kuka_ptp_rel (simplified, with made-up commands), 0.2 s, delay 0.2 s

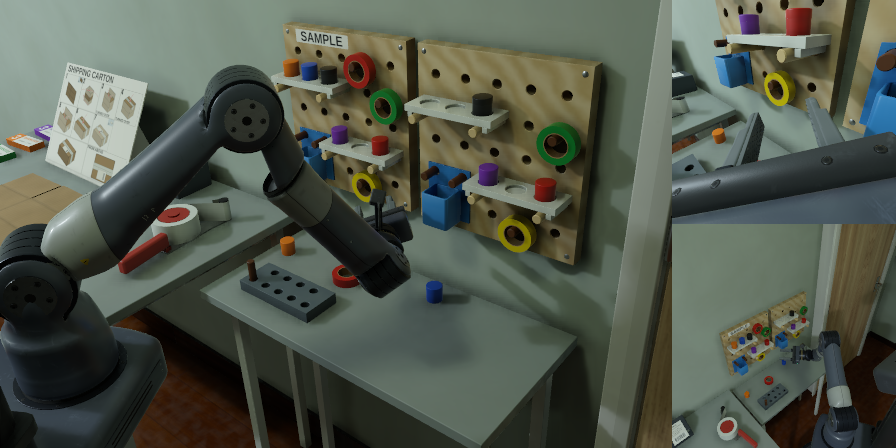R joints 67 63 80 98 81 20, 471 -404 210, 98 20 -4, 20 -94 27, 49. Torso joints 501. Camera -618 -588 793, 85 20 -48, 19 -98 -8

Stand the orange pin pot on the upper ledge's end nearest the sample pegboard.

PTP_REL {A1 -4.32, A2 1.38, A3 -0.82, A4 -2.61, A5 -2.79, A6 2.02}
